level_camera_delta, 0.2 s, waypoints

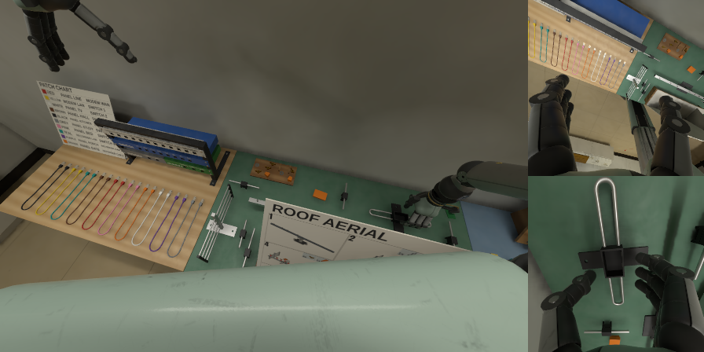R 588 770 285, 0 100 0, -25 0 -97, 58, tips 0 -39 145, 23 36 147, 0 37 147, -23 36 147. L -365 225 434, 0 100 0, 100 0 7, 126, tips 0 76 145, 23 -74 147, 0 -74 147, -23 -74 147. Base. Camera 845, 0 85 52, 100 0 0

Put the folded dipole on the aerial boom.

R499499500500500500501t500499500i500500500m500500500r500500500 L500500500 B500500500
